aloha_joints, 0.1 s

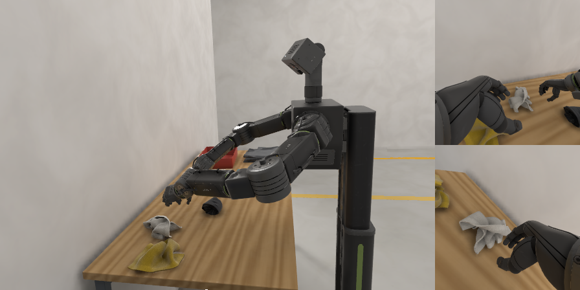R joints 72 20 -97 80 35 -59 76, 607 -27 117, 4 0 -100, 100 8 4, 26, tips 13 22 104, 18 59 105, 3 62 105, -11 61 103, -23 63 92. L joints 62 67 -77 102 104 -26 28, 542 204 236, -5 -72 -69, -100 7 -1, 51, tips 12 -8 104, 18 -71 105, 3 -71 105, -11 -71 102, -23 -74 92. Torso joints 813. Base. Camera 168 1248 676, 20 -95 -22, -98 -19 -6
[1.076, 1.178, -1.341, 1.778, 1.808, -0.446, 0.481, 0.63, 0.012, -0.008, 0.104, 0.018, -0.071, 0.105, 0.003, -0.071, 0.105, -0.011, -0.071, 0.102, -0.023, -0.074, 0.092, 1.260, 0.343, -1.701, 1.401, 0.619, -1.023, 1.324, 0.33, 0.013, 0.022, 0.104, 0.018, 0.059, 0.105, 0.003, 0.062, 0.105, -0.011, 0.061, 0.103, -0.023, 0.063, 0.092, 0.813, 0.000, 0.000, 0.000]

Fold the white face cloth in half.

[0.919, 1.254, -1.187, 1.763, 2.182, -0.429, 0.211, 0.63, 0.012, -0.008, 0.104, 0.018, -0.070, 0.105, 0.003, -0.070, 0.105, -0.011, -0.071, 0.102, -0.023, -0.074, 0.092, 1.204, 0.235, -1.708, 1.236, 0.584, -0.948, 1.310, 0.34, 0.013, 0.019, 0.105, 0.018, 0.059, 0.105, 0.003, 0.061, 0.106, -0.011, 0.061, 0.103, -0.023, 0.062, 0.092, 0.813, 0.000, 0.000, 0.000]
